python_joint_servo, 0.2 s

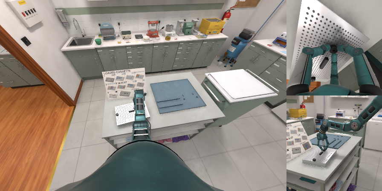R joints -6 33 62 6 -66 167, 577 56 61, -19 -6 -98, -93 -30 20, 21, tips 0 -21 152, 15 9 152, -16 9 152. Torso joints 810. Base. Camera 106 2 840, 63 2 -78, 3 -100 0
arm.servo_j([-0.102, 0.568, 1.077, 0.110, -1.157, 2.913])
arm.gripper.move(0.021)
arm.move_thumb(0.000, -0.021, 0.152)
arm.move_index(0.015, 0.009, 0.152)
arm.move_middle(-0.016, 0.009, 0.152)
torso.move(0.810)
base.move(0.000, 0.000, 0.000)

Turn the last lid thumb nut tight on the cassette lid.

arm.servo_j([-0.092, 0.572, 1.072, 0.219, -1.191, 2.674])
arm.gripper.move(0.024)
arm.move_thumb(0.000, -0.023, 0.152)
arm.move_index(0.016, 0.009, 0.152)
arm.move_middle(-0.017, 0.010, 0.152)
